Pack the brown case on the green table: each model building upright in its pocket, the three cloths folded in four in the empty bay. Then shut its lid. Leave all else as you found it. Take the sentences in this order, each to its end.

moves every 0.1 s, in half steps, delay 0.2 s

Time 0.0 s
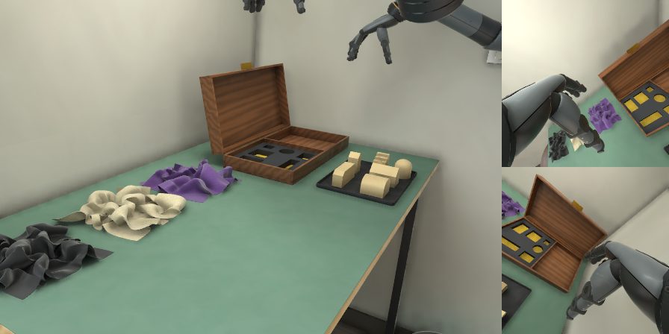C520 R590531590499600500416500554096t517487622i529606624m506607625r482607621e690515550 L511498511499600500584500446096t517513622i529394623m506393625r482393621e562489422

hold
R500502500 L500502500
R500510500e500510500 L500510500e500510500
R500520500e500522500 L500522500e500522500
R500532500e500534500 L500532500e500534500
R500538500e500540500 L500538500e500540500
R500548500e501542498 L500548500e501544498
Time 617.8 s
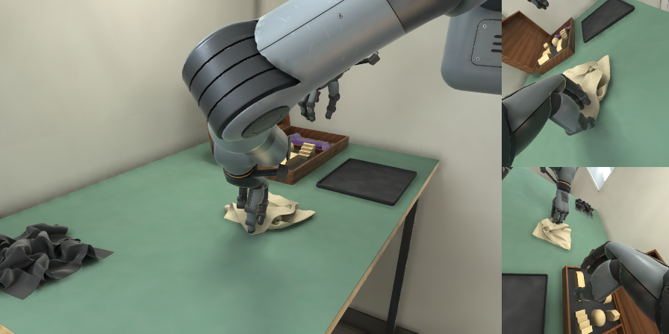C520 R545565533500600500411500454040t517519624i526575625m506575625r487540567e638468528 L501606454499600497476497403026t517474623i525432625m506432625r487460567e496517353

L501504498i500500499
hold
hold
hold
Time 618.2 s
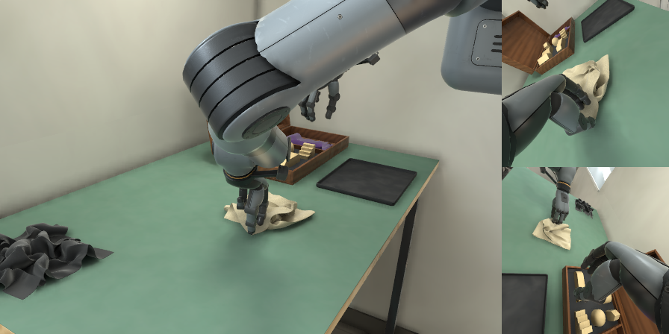C520 R545565533500600500411500454040t517519624i526575625m506575625r487540567e638468528 L501606454499600497476497403026t517474623i525432625m506432625r487460567e496517353

L500502500m500499500
hold
L500502500
Li500500501
L500502500
hold
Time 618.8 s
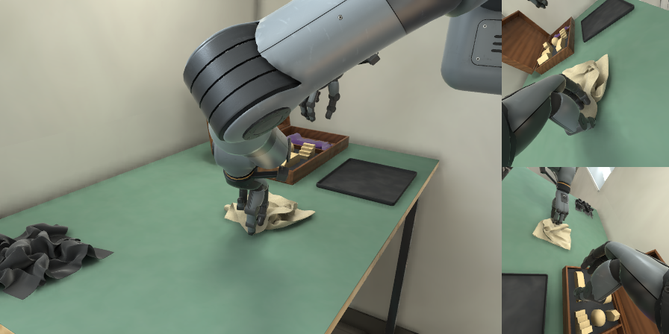C520 R545565533500600500411500454040t517519624i526575625m506575625r487540567e638468528 L501607454499600497476497403026t517474623i525432624m506432624r487460567e496517353

hold
Lt500497500i500503500m500502500
L499504497t500495500i500505500m500504500
L498504495i500505500m500504500
L497502492t500496500i499506500m500505500
L498502490t500496500i499506500m500505500
L498502490t500496500i499506500m500505500
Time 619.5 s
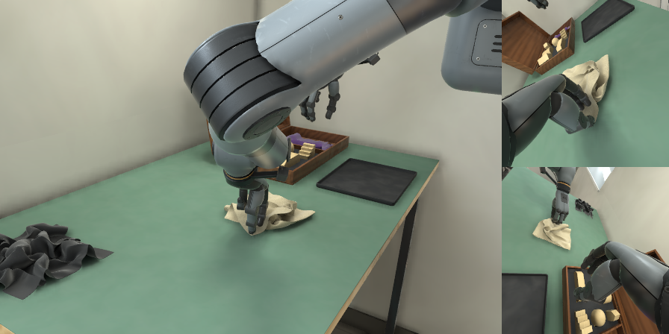C520 R545565533500600500411500454040t517519624i526575625m506575625r487540567e638468528 L501607454499600497476497403019t517470623i525436625m506435624r487460567e496517353

L498502490t500496500i499507499m500505500
L498502490t500496500i499507499m500505500
L497502492t500496500i499507499m500505500
L498500495t500496500i499505500m500505500
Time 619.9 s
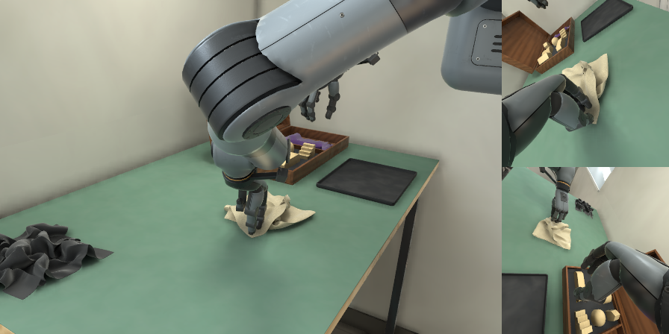C520 R545565533500600500411500454040t517519624i526575625m506575625r487540567e638468528 L501607452499600497476497403008t517466623i524442625m506441624r487460567e496517352

L500502496t500496500i500505500m500505500
Lt500496500i500505499m500505500
Lt500495500m500505500
Lt500494500m500505500
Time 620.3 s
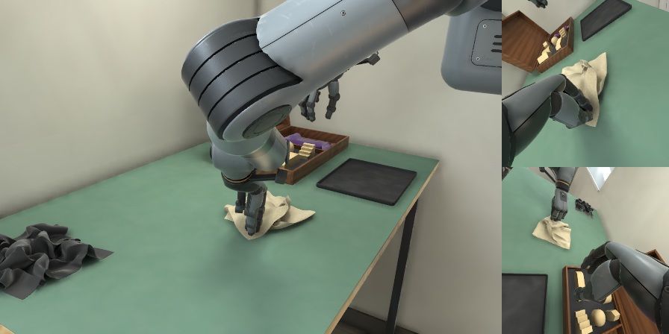C520 R545565533500600500411500454040t517519624i526575625m506575625r487540567e638468528 L500607451499600497476497403000t517462624i524448625m506447625r487460567e496516351

Lt500493500
L499504497t501492497m500503498
Lt502480492i499511496m500509495r500500498
Lt504470486i499517493m500513492r500500497
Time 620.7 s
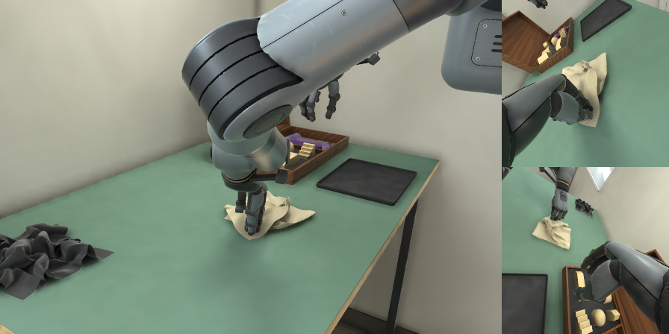C520 R545565533500600500411500454040t517519624i526575625m506575625r487540567e638468528 L501607451499600497475497403000t516460625i524449625m506451625r487460567e496516351

Lt504469485i499518492m500514492
Lr500500497
Lr500500497
hold
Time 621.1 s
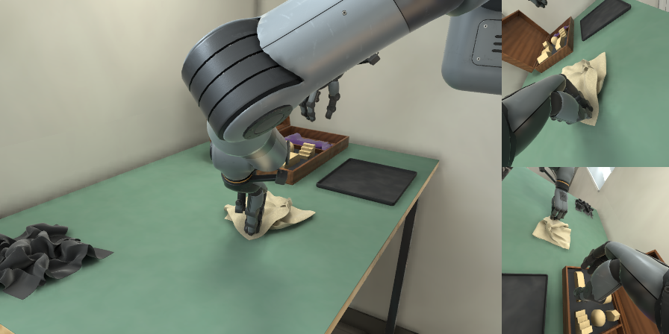C520 R545565533500600500411500454040t517519624i526575625m506575625r487540567e638468528 L500607450499600496476496403000t516458624i524450625m506454624r487460564e496516351

Lr500500497
L500500500
L499496502r500500497
L499490506r500499497
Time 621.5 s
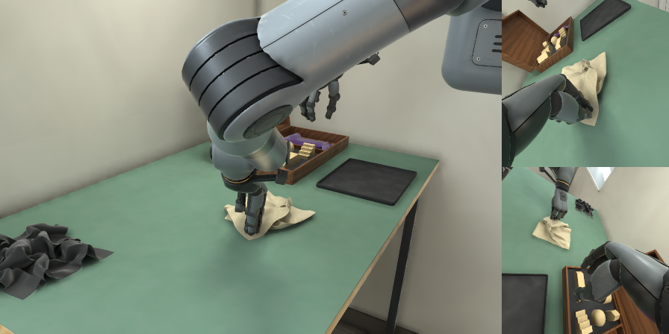C520 R545565533500600500411500454040t517519624i526575625m506575625r487540567e638468528 L501607450499600496476496403000t516458624i524451625m506454624r487460561e496516351

L500480509
L501476507
L502476505r500499499
L500476504r500498499
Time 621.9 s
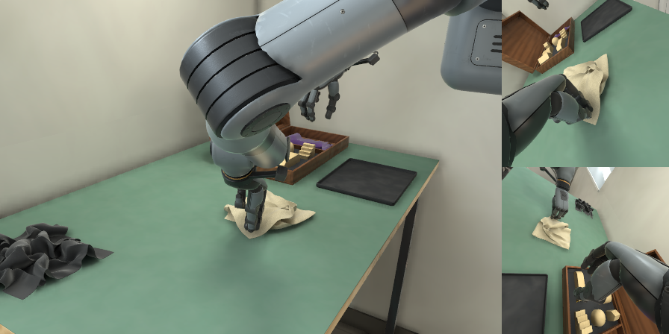C520 R545565533500600500411500454040t517519624i526575625m506575625r487540567e638468528 L500605451499600496476496403000t516457624i524451625m506454624r487459557e495516351

L500478504t501500500i500498500m500495501r500500503
L502482505r500502506
L501490503r500502507
Lt500498499i500502499r500501506
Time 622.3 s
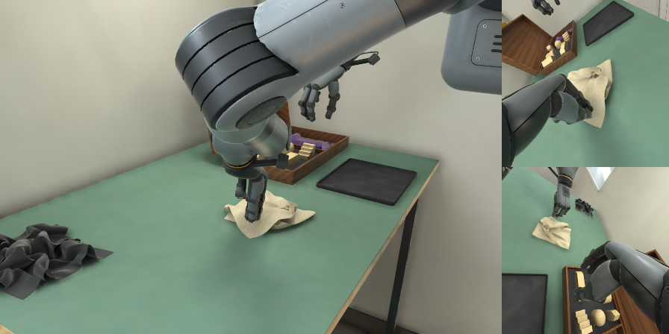C520 R545565533500600500411500454040t517519624i526575625m506575625r487540567e638468528 L501600452499600497476496403000t516458624i524449625m506453624r486457557e494514350

Lt500497499i500503499m500500499r500500503
L500500500t500498499m500499500
Li500502499
Lt500498499m500500501
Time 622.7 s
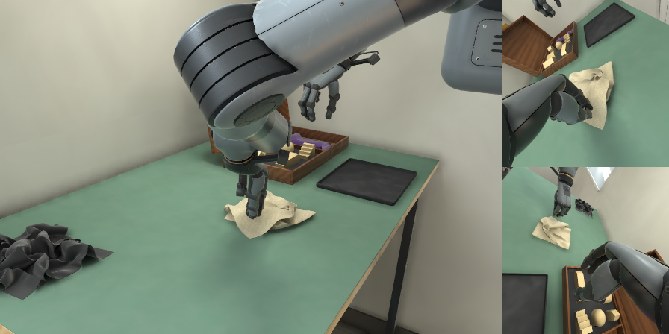C520 R545565533500600500411500454040t517519624i526575625m506575625r487540567e638468528 L501599453499600497476497403000t517458624i524447625m506450624r487459565e494513350

Lt500497499
Lm500501500r500500499
hold
hold
Lr500500499
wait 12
Lt500498499m500499500
hold
hold
Lt500497499m500501500r500500499
Lt500498499i500501500m500499500
Lt500506500i501494501m500492501r500500501
Lt500517501i501485501m500482501r500500503
Lt500521501i502482500m500480501r500500504
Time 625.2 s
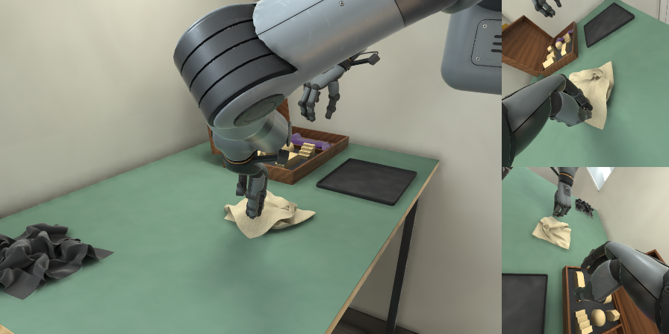C520 R545565533500600500411500454040t517519624i526575625m506575625r487540567e638468528 L501599453499600497476497403000t516458623i524447625m506450624r487459563e494513350

Lt500516500
Li501492499
Li500497499
Lt501500500
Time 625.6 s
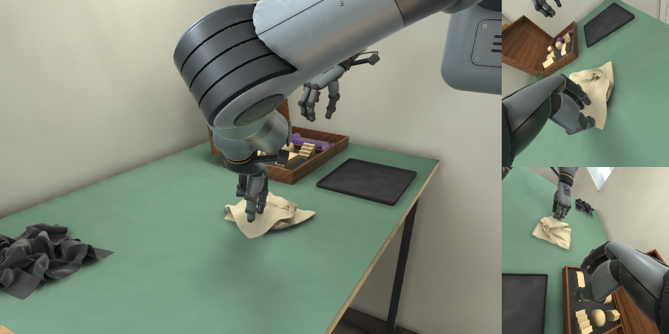C520 R545565533500600500411500454040t517519624i526575625m506575625r487540567e638468528 L501599453499600497476497403030t516477624i526430625m506430625r487460566e494513350

Lm500500499
Lt500499500i500501500
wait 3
L498502495500502500500
L498506490500504500500
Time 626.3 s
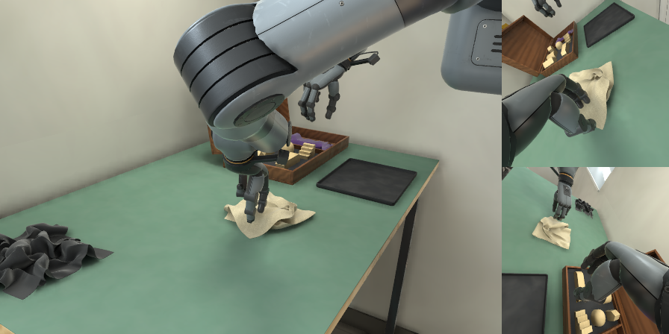C520 R545565533500600500411500454040t517519624i526575625m506575625r487540567e638468528 L501599453499600497476497403034t517478623i526428624m506428624r487459567e494513350

L497510488503504499500
L495512487503504499500
L496514489
L498516495
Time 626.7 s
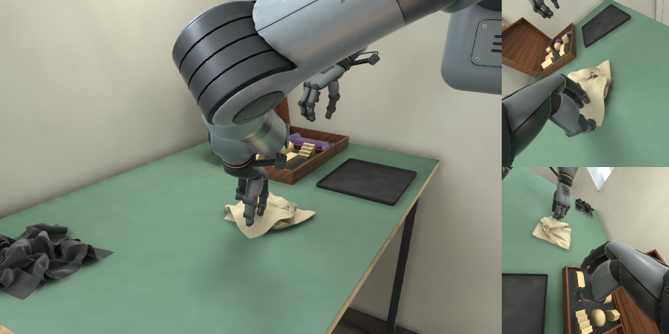C520 R545565533500600500411500454040t517519624i526575625m506575625r487540567e638468528 L500600451500600498473498404034t517478623i526428624m506428624r487459567e494513350

L501520498
L501518498
L500514500
L500510500
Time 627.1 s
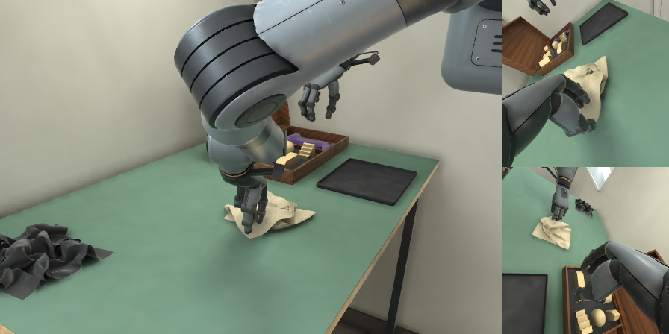C520 R545565533500600500411500454040t517519624i526575625m506575625r487540567e638468528 L500604450500600498472498404034t517478623i526428624m506428624r487459567e494513350

hold
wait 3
L500502500
L500504500
L500504500
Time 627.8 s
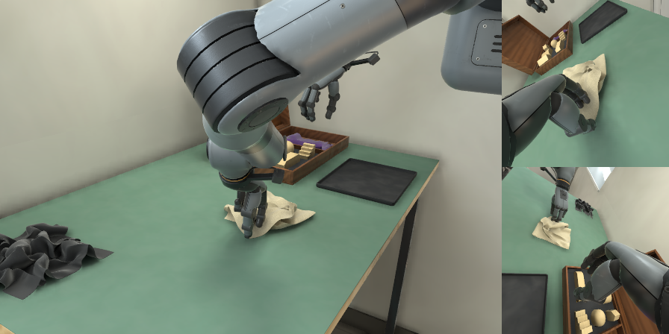C520 R545565533500600500411500454040t517519624i526575625m506575625r487540567e638468528 L500606450499600498472498404034t517478623i526428624m506428624r487459567e495515350

L500504500
L500506500
L500506500
L499506497
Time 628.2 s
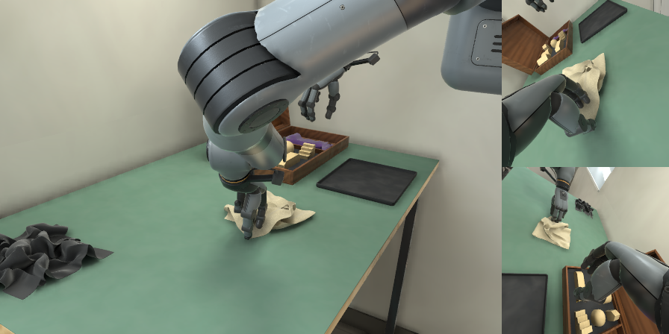C520 R545565533500600500411500454040t517519624i526575625m506575625r487540567e638468528 L500607450500600498472498404034t517478623i526428624m506428624r487459567e495515350

Li500499501m500499501
hold
hold
Li500498500
L499504497
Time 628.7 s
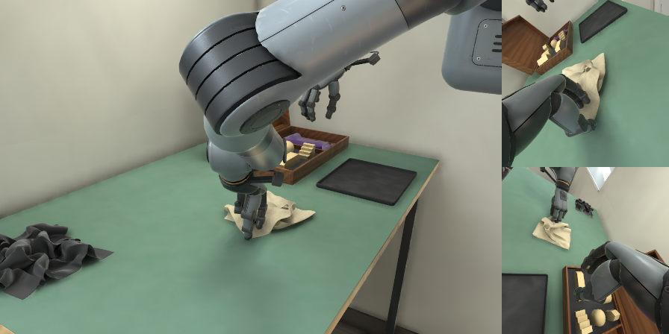C520 R545565533500600500411500454040t517519624i526575625m506575625r487540567e638468528 L500607450500600499472498404033t517478623i526429625m506429624r487459567e495515351

Lm500498500
Li500498500
hold
L500504500
L500504500t500496500i500503500m500503500
L499504497t500495500i500504500m500504500
L498504495
L497504492t500496500i500504500m500504500
L497504492500502500500t500496500i500504500m500504500
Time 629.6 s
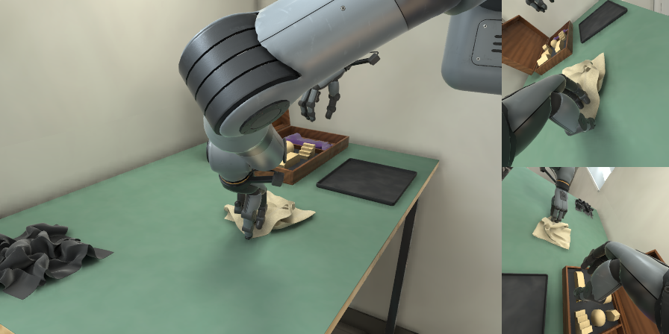C520 R545565533500600500411500454040t517519624i526575625m506575625r487540567e638468528 L500607450500600498472498404028t517475623i526430624m506431624r487459567e495515351

L498504490i500504500m500504500
L498504490i500505500m500503500
L497504492t500501500i500501500m500499500
Lt501493498i500505499m500503499r500500499
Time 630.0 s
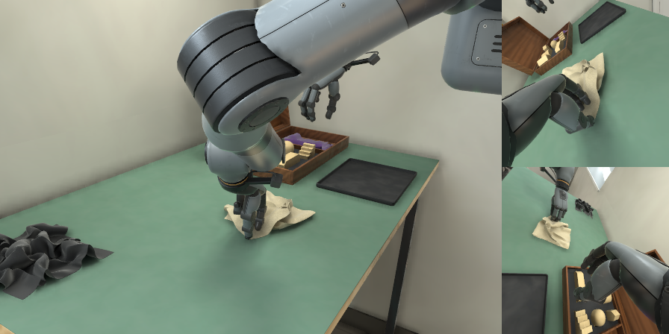C520 R545565533500600500411500454040t517519624i526575625m506575625r487540567e638468528 L500607449500600499472499404021t517471623i525432625m506435624r487459567e495515350

L498504495t500499500i500505499m500501500r500501500
Lt500495499m500503500r500500499
Lt501490497i499507498m500505498r500500497
Lt500502501i500501500m500500501r500500501
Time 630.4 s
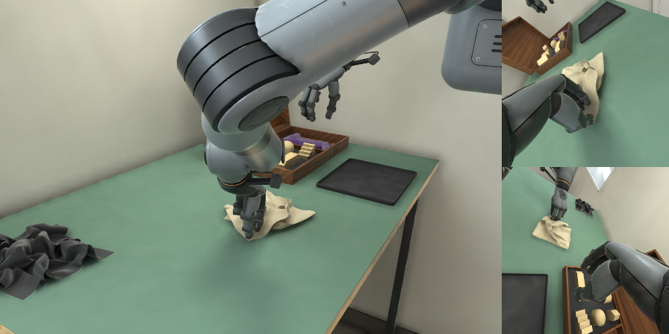C520 R545565533500600500411500454040t517519624i526575625m506575625r487540567e638468528 L499607448500600499472499404016t517468623i525434625m506437624r487460566e495514349

Lt500502501i500501500m500500501r500500501
Lt499507502i500499501m500497501r500500502
hold
Lm500497501
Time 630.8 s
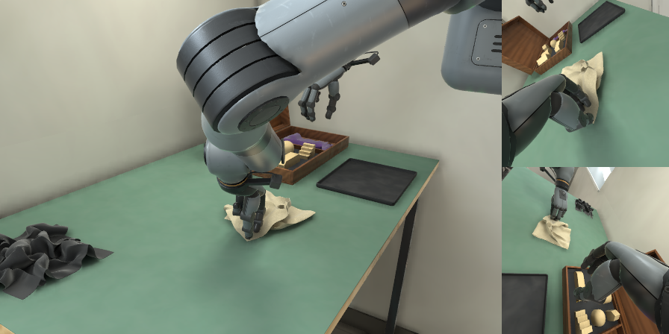C520 R545565533500600500411500454040t517519624i526575625m506575625r487540567e638468528 L499607448500600499472499404012t517466623i525437624m506439624r487460566e495514349

L501506498502500501500m500499501
L501506498503500499500
L499506497503498499500i500499501
L499508497503498499500t500501500
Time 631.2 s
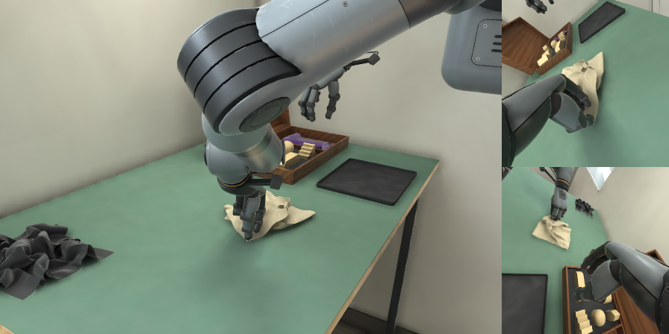C520 R545565533500600500411500454040t517519624i526575625m506575625r487540567e638468528 L499607448499600500472500404015t517469623i525438624m506438624r487460567e495514349

Lm500499500
Li500498500
L499508497500500500500m500499500
hold
Lt500501501
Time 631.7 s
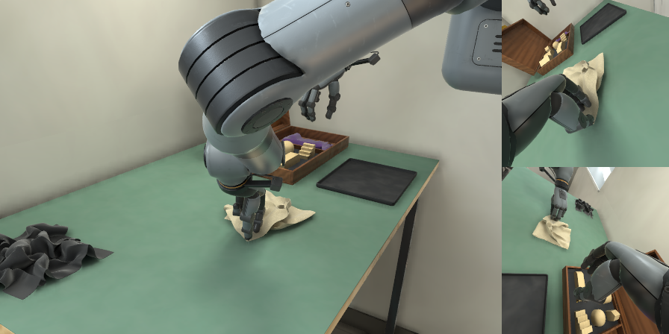C520 R545565533500600500411500454040t517519624i526575625m506575625r487540567e638468528 L499607448500600501472501404015t517469623i525437625m506437624r487460567e495514348

L500506500i500498501
Lt500502501
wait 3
Li500499500
Lt500496500i500505500m500504500
L499508497t500495500i499506500m500505500
Li499507500m500505500
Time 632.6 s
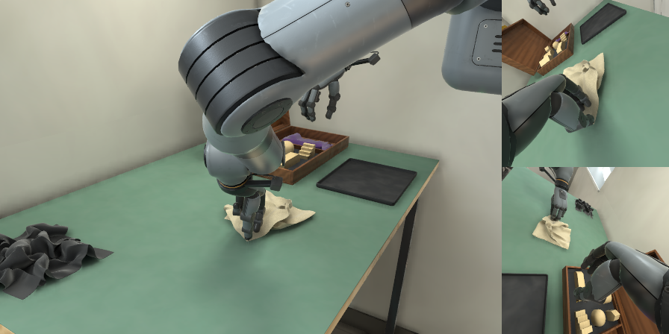C520 R545565533500600500411500454040t517519624i526575625m506575625r487540567e638468528 L499607448500600501472501404016t517469624i525437625m506437625r487460567e495514348

L499508497t500493499i499509499m500505500
L499508497t500498499m500505500
Li500504499m500505500
Lm500505500
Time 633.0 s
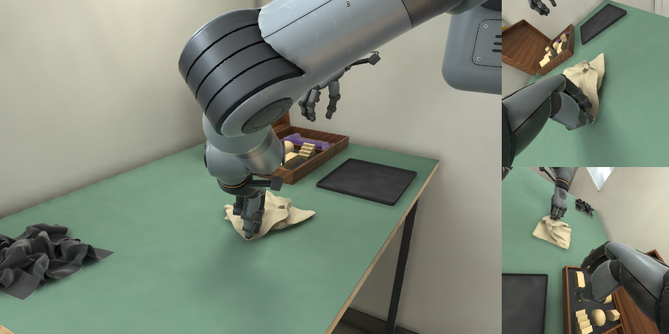C520 R545565533500600500411500454040t517519624i526575625m506575625r487540567e638468528 L500607448500600502472502404006t517465624i524442626m506443625r487460567e495514348

Lm500505500
Lm500505500
Lt501493498i499508497m500503498
L498510495t502482494i499514495m500507495r500500497
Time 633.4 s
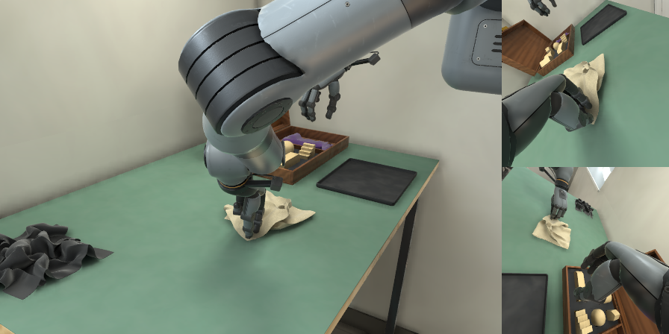C520 R545565533500600500411500454040t517519624i526575625m506575625r487540567e638468528 L500607448500600502472502404004t517466623i524442626m506449625r487460567e495515348

Lt503474489i498518493m500510493
Lt503478490i499515494r500500497
Lr500500497
L497508492m500508495r500500497
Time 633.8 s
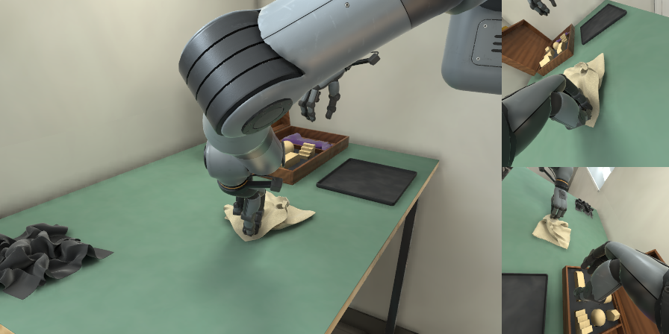C520 R545565533500600500411500454040t517519624i526575625m506575625r487540567e638468528 L500607448500600502472502404000t517457621i524448624m506453622r487460564e495515348

Lt503481491i499514494m500509495r500500497
Li499515494r500500497
hold
L497510492t503481491m500509495r500499497
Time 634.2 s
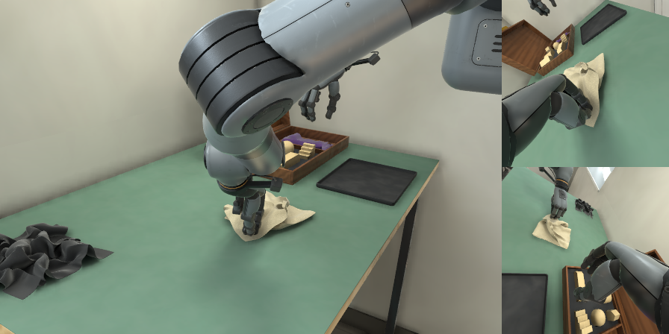C520 R545565533500600500411500454040t517519624i526575625m506575625r487540567e638468528 L499607448500600502472502404000t517456621i524448624m506454622r487460560e495515348

Lt503480491i499515493
Lm500509495
L497508492i499516493r500499499
Lr500498499
L499510493
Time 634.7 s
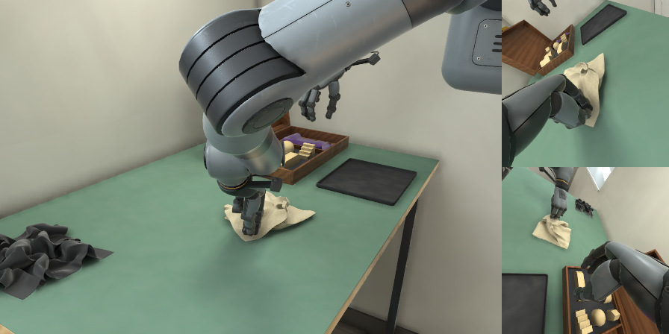C520 R545565533500600500411500454040t517519624i526575625m506575625r487540567e638468528 L499607448500600502472502404000t517456621i524448625m506455622r487458557e495515348

Lt503480490m500509494
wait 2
L499498497
L497494496m500509495
L497486501
L501480503
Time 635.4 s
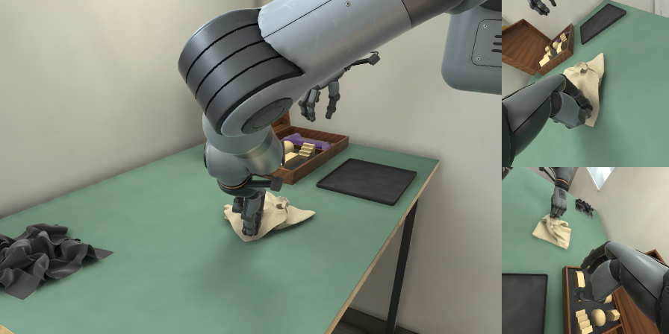C520 R545565533500600500411500454040t517519624i526575625m506575625r487540567e638468528 L499607448500600501472501404000t517456621i524448625m506455622r486457556e495514348

L502476505t503479490
L502476505
L501478503t502482492i499513494m500506496r500500499
L499484502t501490496i499509497m500502498r500499498
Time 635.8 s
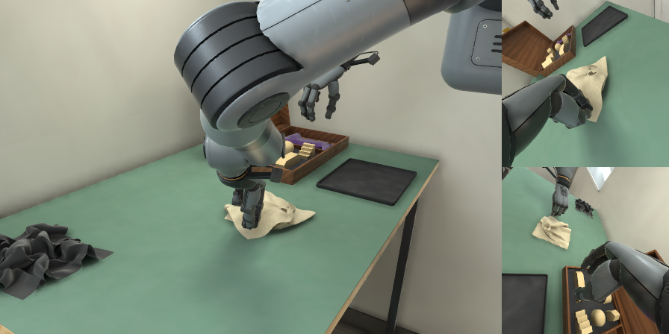C520 R545565533500600500411500454040t517519624i526575625m506575625r487540567e638468528 L499602448500600502472501404000t517456621i524448625m506455623r486457556e495513347

L499492502t500498499i500504498m500498500r500499498
Lt499504501i500501500m500496502
Lt499504500r500501502
Li500501500m500497501r500502504
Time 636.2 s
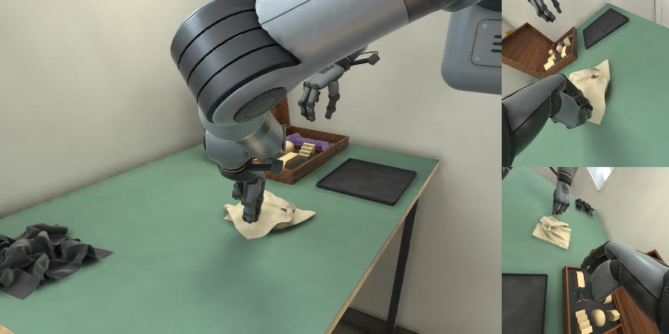C520 R545565533500600500411500454040t517519624i526575625m506575625r487540567e638468528 L499600449500600501472501404000t517458622i524448625m506453623r486456555e494511346

Lr500502504
L500498500500496500500t500506501i501492501m500492501r500501504
L502498501500488500500t500516502i502483502m500482502r500501505
L502498501500480500500t500522501i502475500m500479500r500501506
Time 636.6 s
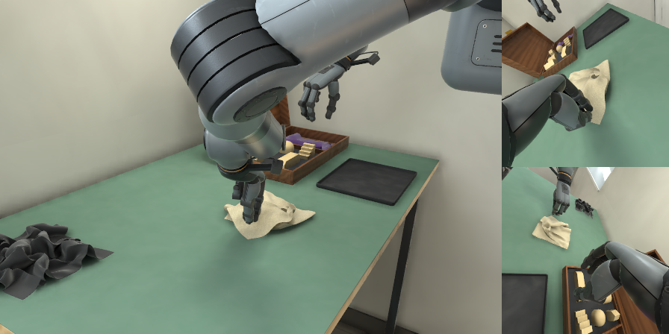C520 R545565533500600500411500454040t517519624i526575625m506575625r487540567e638468528 L499600449500600501473501404000t516462622i524448625m506449624r487458558e494511347

L504498502500476500500t500519501i502483500m500480500r500500506
L502498501498470499500t500511500i501488498m500487499r500500504
L502498501498464499500t500504500
L504498502500462500500
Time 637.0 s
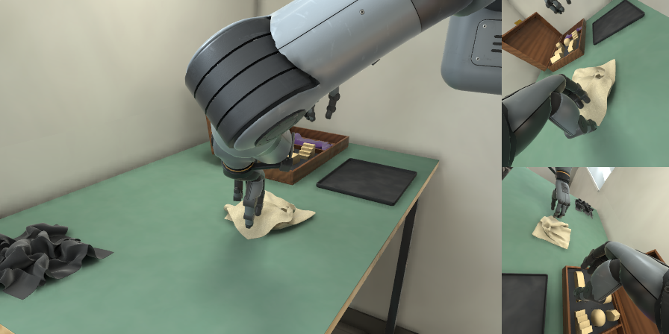C520 R545565533500600500411500454040t517519624i526575625m506575625r487540567e638468528 L500599449500600501488501401041t516483623i526425626m506426625r487459565e498516343

L504498502499462502500i500499500
L504498502499462502500
L503496504500464500500i500501500
L503496504500464500500
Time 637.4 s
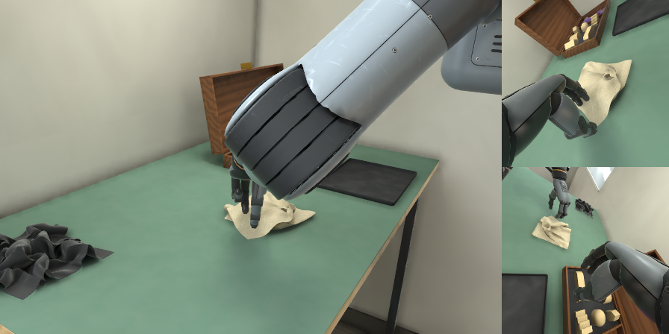C520 R545565533500600500411500454040t517519624i526575625m506575625r487540567e638468528 L500599449501600500516500401047t516485623i526421625m506422625r487459566e507526339

L504498502497462501500
L504498502497462501500
L504498502500464500500
L504498502500464500500
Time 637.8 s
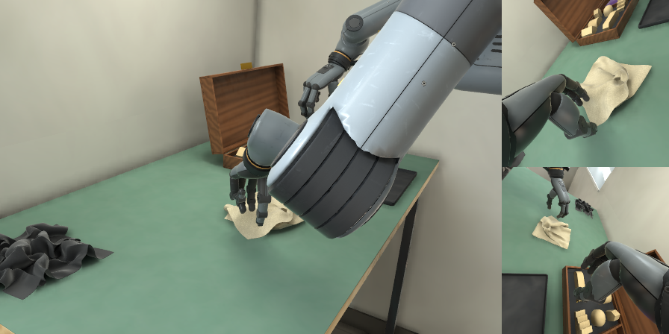C520 R545565533500600500411500454040t517519624i526575625m506575625r487540567e638468528 L501598450501600499543499410047t516485623i526422625m506422625r487459566e516534339

L504498502498462499500
L502496501497462501500e530524521
L502498501497464501500
L504498502498468499500
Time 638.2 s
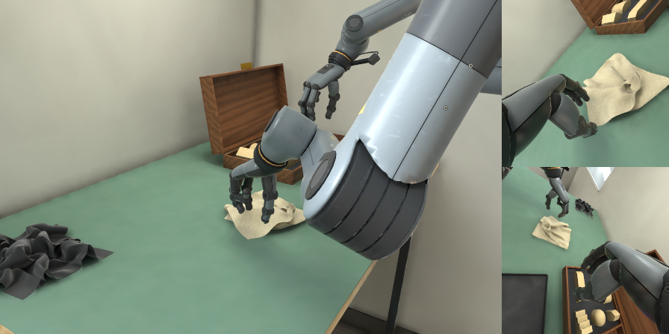C520 R545565533500600500411500454040t517519624i526575625m506575625r487540567e638468528 L502598450502600499567498426047t516485623i526422625m506422625r487459566e525541342

L504498502498474499500
L502500501499480502500
L500500500499486502500
L500500500500492500500
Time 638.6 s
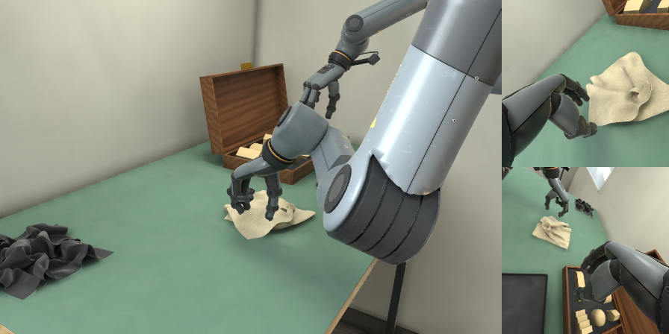C520 R545565533500600500411500454040t517519624i526575625m506575625r487540567e638468528 L502597450502600499582497443047t516485623i526422625m506422625r487459566e530545346

hold
hold
L502500501t501501500i500498500m500499500
L503502499500498500500
L504506500500496500500
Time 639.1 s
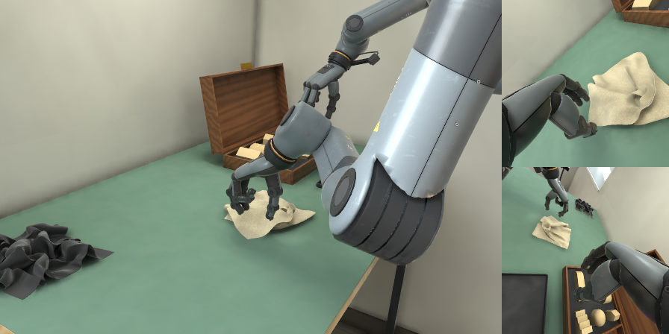C520 R545565533500600500411500454040t517519624i526575625m506575625r487540567e638468528 L502597450502600499585497447047t516485623i526422625m506422625r487459566e532546348

L505508503500494500500
L505508503500494500500
L504510500500494500500
L504510500500494500500
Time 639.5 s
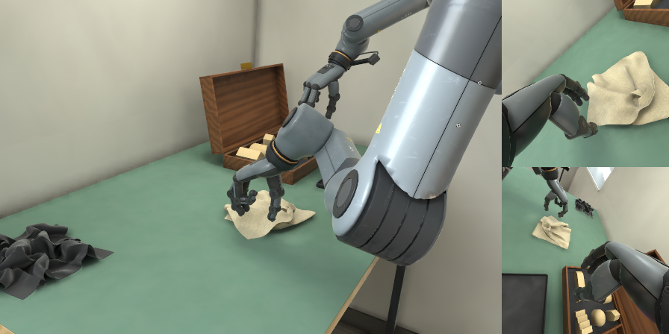C520 R545565533500600500411500454040t517519624i526575625m506575625r487540567e638468528 L503598450502600499586498449049t517486623i527420625m506421625r487459566e533547348

L504510502500494500500
L504514502
L502516501500498500500
L502516501
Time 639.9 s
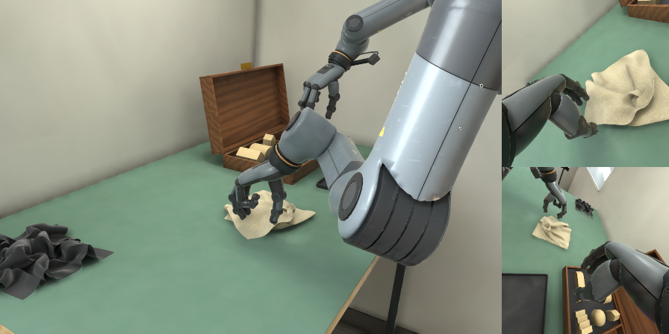C520 R545565533500600500411500454040t517519624i526575625m506575625r487540567e638468528 L504600451502600499588498453049t517486623i527420625m506421625r487459566e535548350

L501516498
L501514498
L500510500
hold
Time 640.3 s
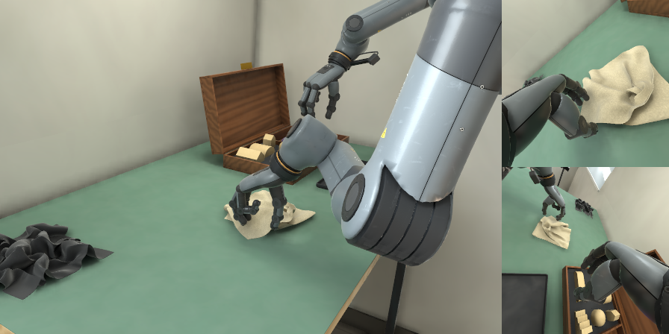C520 R545565533500600500411500454040t517519624i526575625m506575625r487540567e638468528 L505604451502600499589497454049t517486623i527420625m506421625r487459566e536548350

hold
L500500500
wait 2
L500502500
L500504500
L500504500
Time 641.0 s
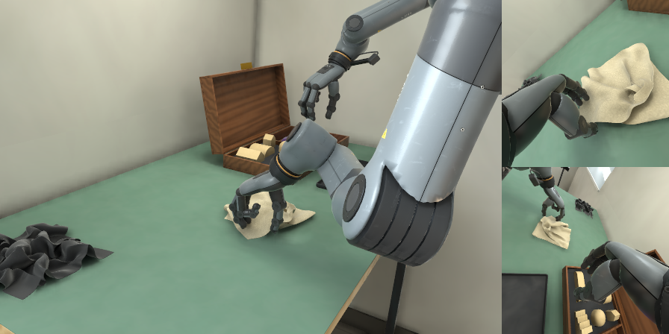C520 R545565533500600500411500454040t517519624i526575625m506575625r487540567e638468528 L505606451502600499589497454049t517486623i527420625m506421625r487459566e536548350

L500504500
L500504500
L500504500
L500504500
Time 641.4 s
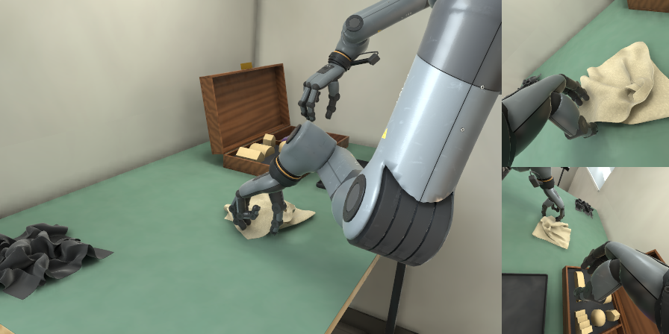C520 R545565533500600500411500454040t517519624i526575625m506575625r487540567e638468528 L504607451502600499589497454049t517486623i527420625m506421625r487459566e536548350

L501506498
L501506498
L501506498
hold
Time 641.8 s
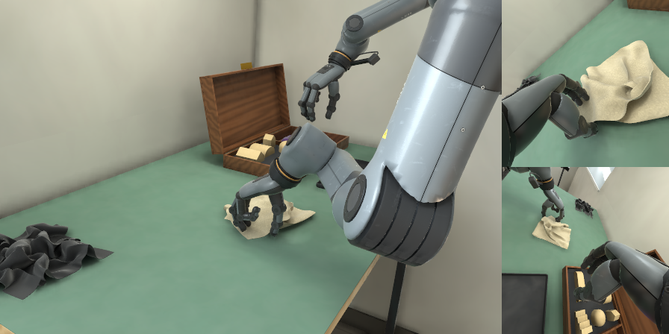C520 R545565533500600500411500454040t517519624i526575625m506575625r487540567e638468528 L505607451502600499589498454049t517486623i527420625m506421624r487459566e537549351

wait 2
Lt500495500i500505500m500505500
hold
Lt500495500
L502506496t500496500i500505500m500505500
